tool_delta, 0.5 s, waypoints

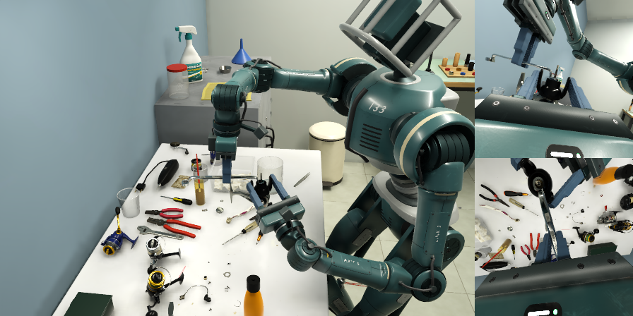R -40 580 939, -4 100 -6, -4 -6 -100, 11. L 48 600 933, -42 -43 80, 90 -9 43, 56. Base. Camera 1609, -1 49 87, 100 2 0

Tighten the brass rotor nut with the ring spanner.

R502502496499493497489 L500500500500500500491 B500500500
